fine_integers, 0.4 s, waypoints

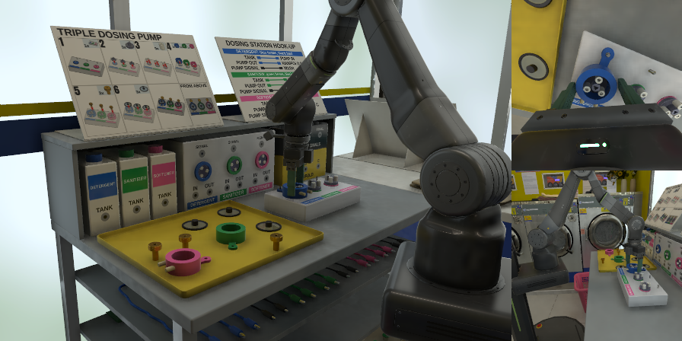R 483 -311 76, 0 0 -100, 7 -100 0, 79. Base. Camera 93 826 418, 40 -88 -24, -91 -42 1
48294,-31120,7566,31379,1164,-22,7898,0,0,0

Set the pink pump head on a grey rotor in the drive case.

48562,-29757,10986,31366,1751,-38,7898,-7,-6,0
